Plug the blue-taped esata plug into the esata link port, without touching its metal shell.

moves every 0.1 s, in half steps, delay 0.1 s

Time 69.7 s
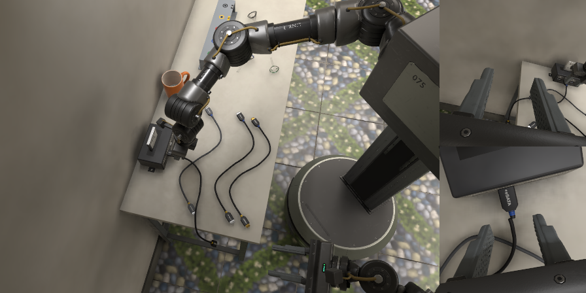C565 R456783375474597506524501597047e502696420 L522707275408532520521498598044e621731244

R535472491
R522486494
R508496499
hold
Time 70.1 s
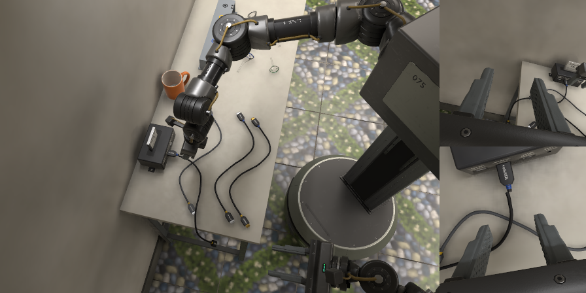C565 R463777373475597506524501597050e502694423 L522707275408532520521498598044e621731244

hold
hold
hold
hold
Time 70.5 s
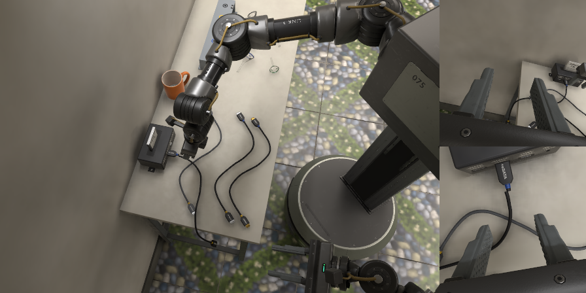C565 R463777373475597506524500597050e502694423 L522707275408533520520498598044e621731244

hold
hold
hold
hold
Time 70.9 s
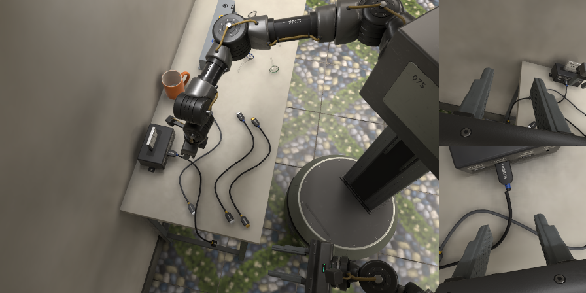C565 R463777373475597506524500597050e502694423 L522707275408533520520498598044e621731244

hold
hold
hold
hold
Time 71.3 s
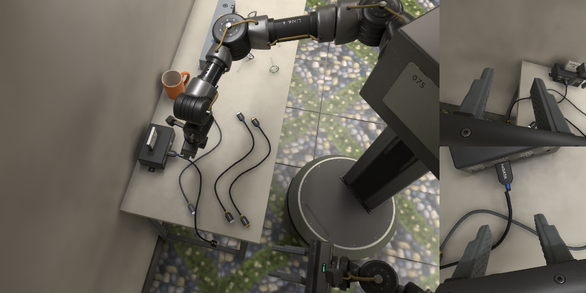C565 R463777373475597506524500597050e502694423 L522707275408533520520498598044e621731244

done
